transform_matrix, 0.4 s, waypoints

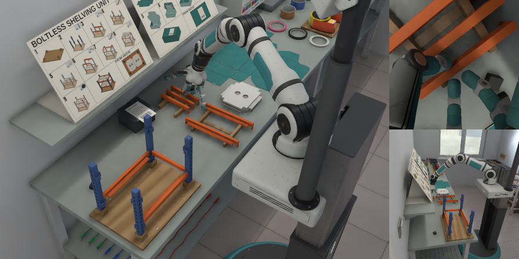R 684 -286 52, 25 11 -96, -3 -99 -12, 21, tips 0 -19 146, 112 -36 130, 11 15 147, -11 15 147, -113 -36 129. Base. Camera -273 1051 1417, 41 -59 -70, -82 -57 1
matrix: 0.967 -0.028 0.252 0.684 -0.056 -0.993 0.106 -0.286 0.247 -0.117 -0.962 0.052; gripper: 0.021; thumb: 0.000 -0.019 0.146; index: 0.112 -0.036 0.130; middle: 0.011 0.015 0.147; ring: -0.011 0.015 0.147; little: -0.113 -0.036 0.129
base: 0.000 0.000 0.000

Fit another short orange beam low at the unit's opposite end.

matrix: 0.967 -0.029 0.253 0.684 -0.057 -0.993 0.107 -0.285 0.248 -0.118 -0.962 0.041; thumb: 0.000 -0.018 0.146; index: 0.113 -0.036 0.129; ring: -0.010 0.015 0.146
